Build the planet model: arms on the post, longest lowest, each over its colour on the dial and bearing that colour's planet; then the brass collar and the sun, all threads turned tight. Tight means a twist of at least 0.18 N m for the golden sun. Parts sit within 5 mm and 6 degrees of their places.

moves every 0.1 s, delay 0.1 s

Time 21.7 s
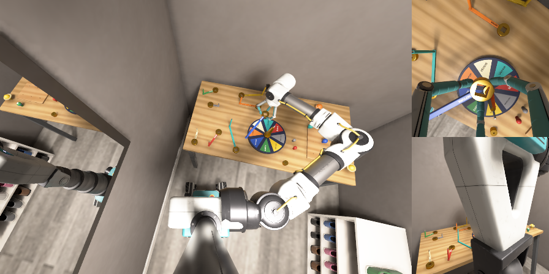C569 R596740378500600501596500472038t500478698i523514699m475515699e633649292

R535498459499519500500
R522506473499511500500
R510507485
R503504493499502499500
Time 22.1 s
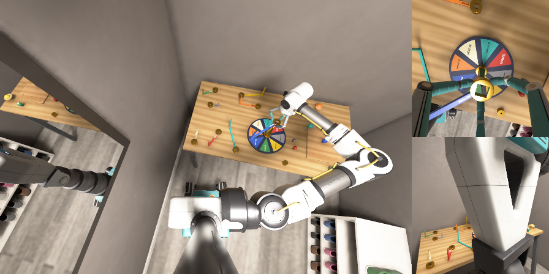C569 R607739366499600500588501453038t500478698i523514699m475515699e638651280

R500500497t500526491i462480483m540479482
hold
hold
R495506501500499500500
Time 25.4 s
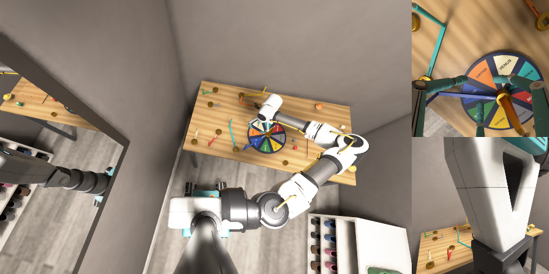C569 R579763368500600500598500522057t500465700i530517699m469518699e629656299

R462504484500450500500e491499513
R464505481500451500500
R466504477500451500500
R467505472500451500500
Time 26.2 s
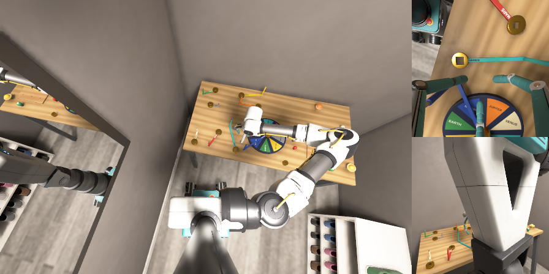C569 R558767353501600500528500596057t500465700i530517699m469518699e626656304

R478520457500474501500
R486523471500485501500
R493518485
hold
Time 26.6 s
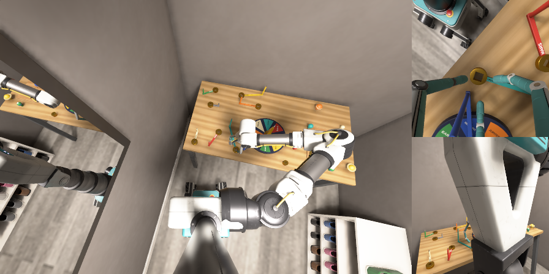C569 R552775340500600500498500600057t500465700i530517699m469518699e625661304

R499503497500499500500
hold
R499499499
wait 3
R499498500
hold
hold
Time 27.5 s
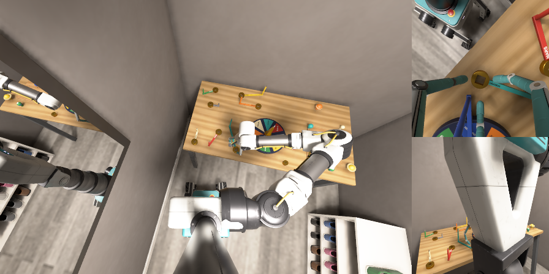C569 R551776339500600500497500600057t500465700i530517699m469518699e625662304

R499499500
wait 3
R499513498
R498526497
R498534497
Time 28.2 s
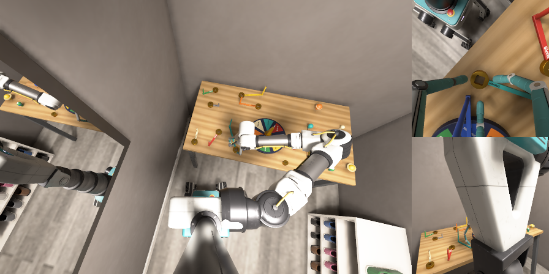C569 R551778339500600500498500600057t500465700i530517699m469518699e625662305

R499533498t500503500i498499500m502499500
R499523498t500505500i496498500m504498500e496510503
Rt500505500m504498500
Rt500505500i496498500m504498500
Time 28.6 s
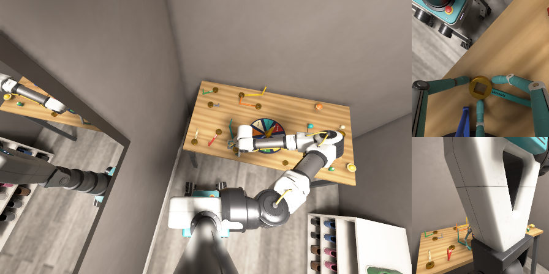C569 R551788339500600500497500600049t500470700i526516699m473516699e622668307

Rt500505500i497498500m504498500
Rt500505500i497498500m504498500
Rt500501500i497498500m499500500
Rt500502500i499499500m502499500
Rt500513496i486491495m516491495
Rt500524492i472484490m531482489
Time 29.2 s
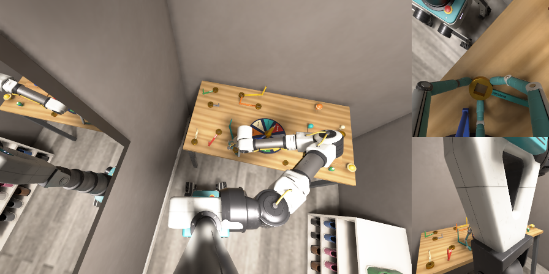C569 R551788339500600500497500600043t500474700i524514699m474515700e622668307

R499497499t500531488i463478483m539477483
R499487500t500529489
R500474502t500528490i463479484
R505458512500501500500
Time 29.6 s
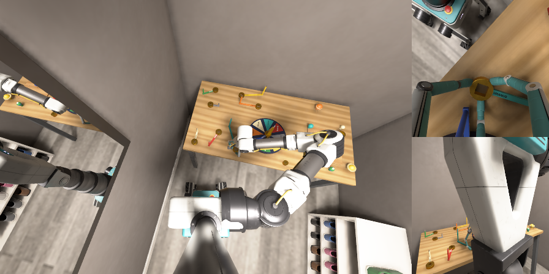C569 R551785339500600500498500600038t500478698i523514699m476515699e623666306

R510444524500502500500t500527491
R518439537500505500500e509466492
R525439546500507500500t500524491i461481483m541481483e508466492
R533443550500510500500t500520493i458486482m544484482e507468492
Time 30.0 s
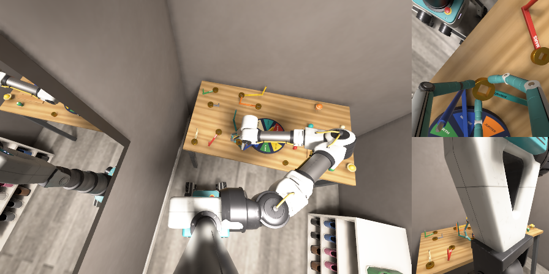C569 R557768350500600500502500600000t500497692i506501693m494501693e626656304

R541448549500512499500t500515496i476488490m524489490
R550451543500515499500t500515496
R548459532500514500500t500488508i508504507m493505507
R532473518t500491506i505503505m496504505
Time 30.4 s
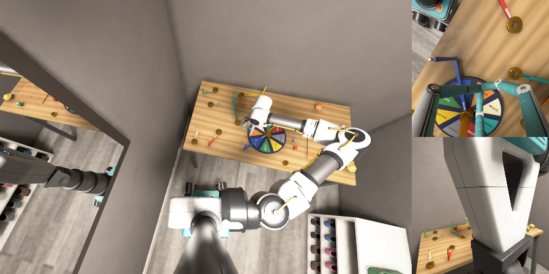C569 R572751364500600500517500599000t500496695i506502696m493502696e629648299

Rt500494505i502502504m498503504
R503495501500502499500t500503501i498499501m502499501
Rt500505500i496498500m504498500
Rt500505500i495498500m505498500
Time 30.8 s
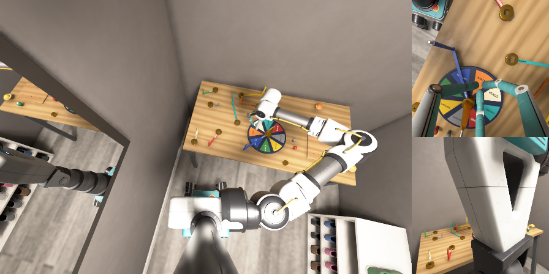C569 R575748366499600500521500598005t500491700i508504700m492504700e630648297

Rt500505500i496498500m504498500
R498498501t500495500i504502500m496502500
R493494506500498500500t500489499i509505499m491505499
R487496514500495500500t500484499i513508499m487507499
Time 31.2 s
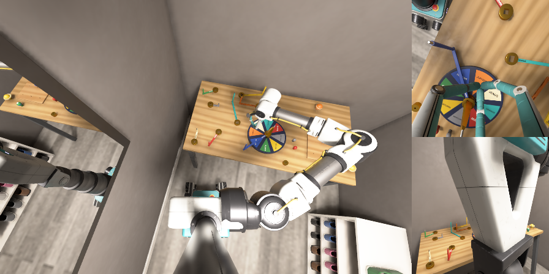C569 R575748367500600500521500598005t500491700i508504700m492504700e630647298

R478510525500490500500t500483500i515509500m485508500
R472529533500485500500t500483500i515509500m485509500
R468543538500481500500i511506500m489506500
R467549539500480500500e459523545
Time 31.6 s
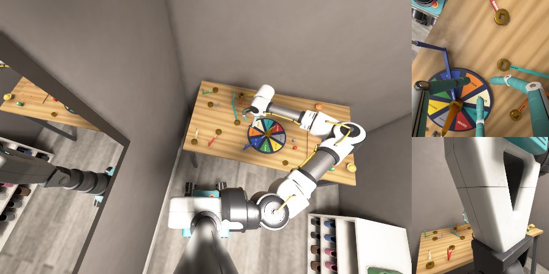C569 R569753375500600500509500600048t500469699i526515699m474515699e624648306

R468551538501482500500m498501500e457526542
R471548534501485500500e460526534
R479541524501490500500e468524525
R487531514
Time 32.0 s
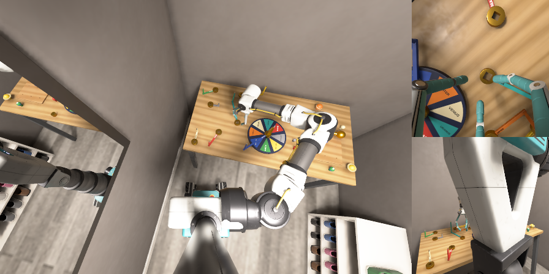C569 R559769387500600499490501599056t500466699i530517699m470517699e611656320

R494518505
R498507501501499500500
hold
R499499499
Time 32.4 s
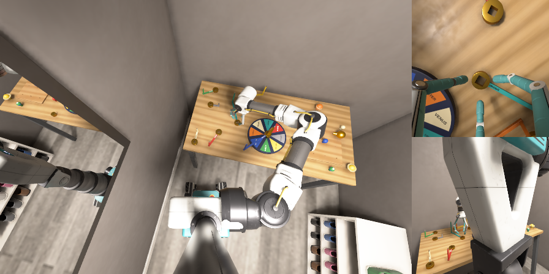C569 R557776390500600499486501599056t500466699i530517699m470517699e605661324

hold
R499499499
R499508499
R499521499
R499531499
R499534499i499500500m501500500
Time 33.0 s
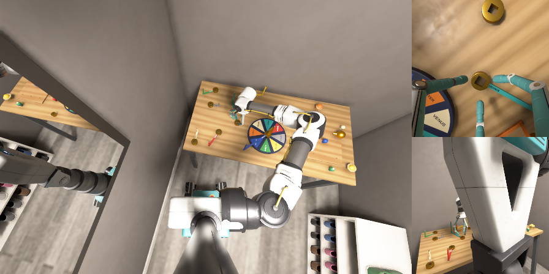C569 R557780390500600499486501599056t500466699i530517699m470517699e604664324

R499525499t500504500i496498500m504498500
R499514499
Rt500504500i496497500m504498500
Rt500504500i496497500m504498500
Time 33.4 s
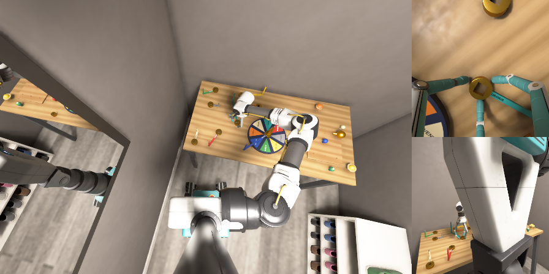C569 R557788390500600499486501599049t500469699i527516699m473515699e602668325

Rt500504500i496497500m499500500
Rt500504500i496498500
Rt500507498i491495497m510494497
Rt500517495i477487492m525486492
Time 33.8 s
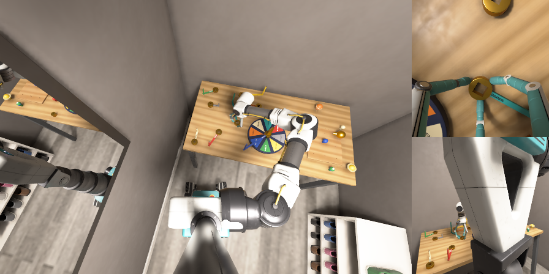C569 R557788390500600500486500599043t500473699i523513700m473515699e602668325

Rt500527490i465480485m538478485
Rt500529490i464479484m538478484
R499491499t500528490m538477484
R500480499t500527491e505488498
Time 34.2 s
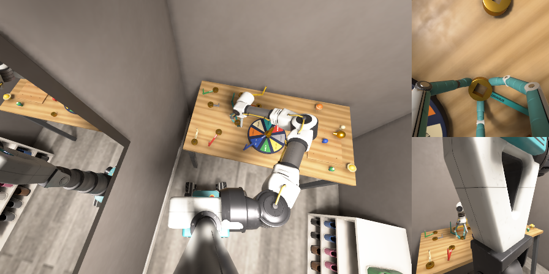C569 R557788390500600500486500599039t500476698i521512699m476515699e602668325

R502463498e510478497
R506447496500501500500e518470491
R514436491500502500500e527466483
R524431486500504500500e533465476
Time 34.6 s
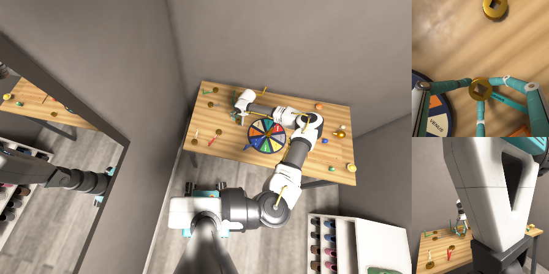C569 R559776389500600500487500599039t500476698i521512699m476515699e608659322

R534434481500506500500e538468468
R543439477500508500500e540472462
R550446473499511500500
R555452471499514500500m537475484
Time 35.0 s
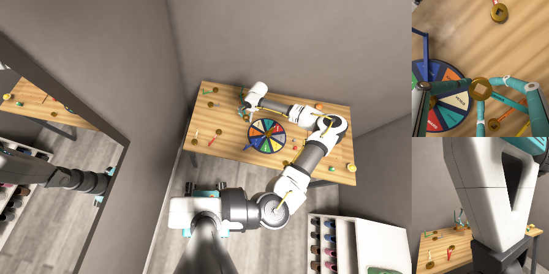C569 R568758385500600500492500600039t500476698i521512699m476515699e617651314

R557457468499515500500
R559460468500516499500
R560465468500515499500
R560471468500513499500e527498448
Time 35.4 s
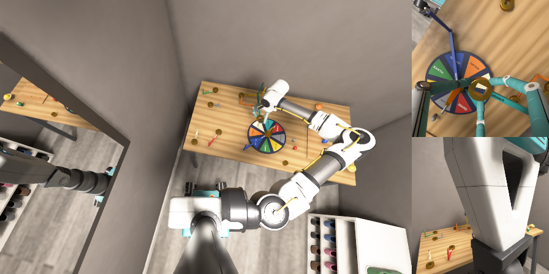C569 R589742374500600500511500599039t500476698i521512699m476515699e633647292

R550485472499510500500e520501458
R535500480e512503473
R519508488
R508507495500501499500
